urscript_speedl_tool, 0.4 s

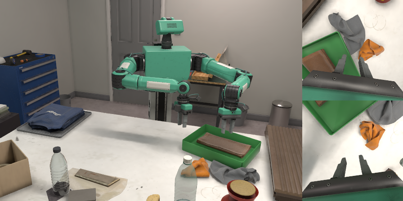R 182 667 1411, -1 99 -13, 47 -11 -88, 36. L 407 660 1320, -6 99 -14, -95 -10 -30, 36. Base. Camera 1687, 1 35 94, 100 -2 0

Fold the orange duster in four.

speedl(in_tool([-0.007, 0.001, 0.003, 0.00, 0.01, 0.00]), a=5) # right
rq_move(171) # right
speedl(in_tool([0.003, 0.007, 0.003, 0.00, 0.00, 0.00]), a=5) # left
rq_move(171) # left
set_base([0.001, -0.001, -0.004])
